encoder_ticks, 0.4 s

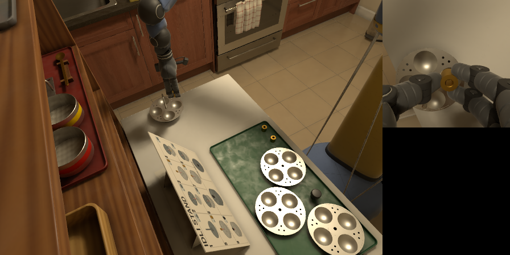R joints 66 74 -84 90 -73 -5 50, 642 -670 171, -1 3 -100, 58 82 2, 7, tips 0 -16 176, 15 15 178, -15 12 177. Torso joints 891. Camera 1028 28 912, -33 -52 -79, -76 64 -11
2797,2891,1096,3075,1220,1992,2619,7,0,-16,176,15,15,178,-15,12,177,891

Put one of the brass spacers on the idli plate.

2820,2877,1110,2966,1189,2020,2529,0,0,-4,171,15,2,173,-15,5,174,891
